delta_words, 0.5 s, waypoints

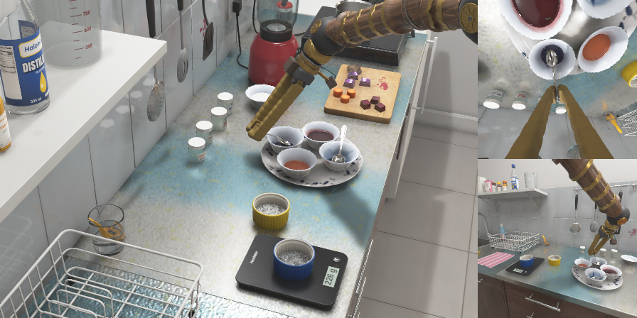R 69 1014 1570, -55 83 -11, 19 0 -98, 4. Camera 1951, 1 58 82, 100 -2 0

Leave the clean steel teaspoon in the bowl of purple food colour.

R left 2 down 10 tipaway 1 tipright 5 open 18
